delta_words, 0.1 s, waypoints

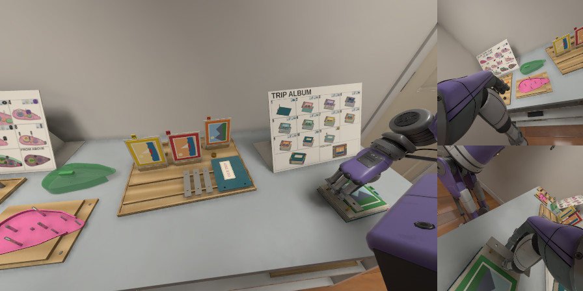R 367 384 258, -2 100 0, -95 -2 -32, 18, tips 15 30 125, 21 64 125, 4 63 125, -13 61 122. L -423 89 -107, 0 100 0, 49 0 -87, 96, tips 15 12 123, 21 -106 124, 4 -106 125, -13 -107 122. Base. Head -29 39. Camera 451, 0 63 78, 100 0 0

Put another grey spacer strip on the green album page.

R down 8 close 15t500507498i500496499m500499500r500499500 L right 0 tipaway 0 B500500500 E498499
